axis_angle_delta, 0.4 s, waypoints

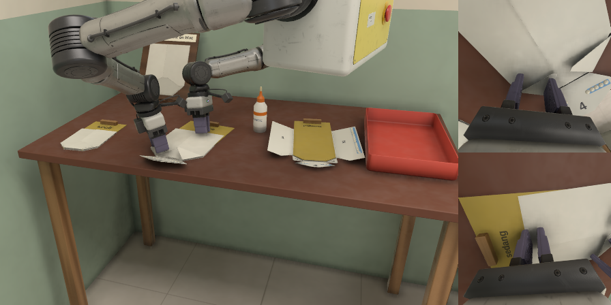R 422 -105 21, -20 16 -97, -24 95 20, 13. L 459 58 22, -11 -16 -98, -82 57 0, 39. Base. Camera -292 878 516, 48 -77 -43, -85 -53 0

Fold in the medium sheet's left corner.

right position: 0.0 0.0 -0.5; rotation: -0.82 0.51 -0.26 0.7; gripper: 1.3
left position: 0.0 -0.1 -0.7; rotation: -1.00 0.02 -0.09 0.3; gripper: 0.0
base: 0.0 0.0 0.0
